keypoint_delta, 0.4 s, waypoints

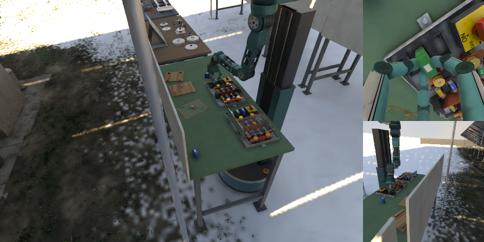R 184 978 1480, 13 99 0, 67 -9 -73, 18, tips 0 -15 150, 19 11 152, -12 7 150. Base. Camera 1890, -6 69 72, 100 9 0

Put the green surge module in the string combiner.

R500508499511499489491502511t500506497i484491492m509495495 B500500500
